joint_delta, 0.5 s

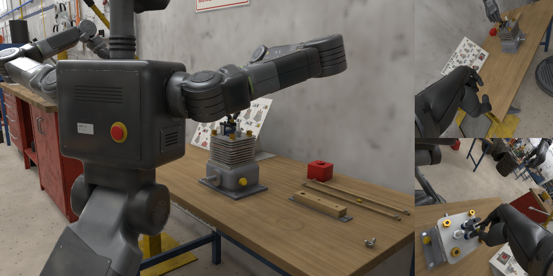R joints 117 47 -108 100 -43 65 120, 427 -127 1010, 0 0 -100, -21 98 0, 0, tips 16 37 123, 17 54 123, 6 43 70, -10 40 62, -22 41 55. L joints 138 76 -109 96 125 -83 -37, 412 363 1113, 0 0 -100, -50 87 0, 12, tips 17 -28 106, 17 -67 108, 6 -43 74, -10 -40 66, -21 -39 59. Torso joints 253. Base. Camera -688 -572 1233, 87 42 -24, 43 -90 -1

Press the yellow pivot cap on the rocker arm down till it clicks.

R497500497502497498500511t499493502i498513503m500500504r500499504l501498504 L500500500500500500500501t500500500i500501500m500500500r500500499l500500500 B500500500
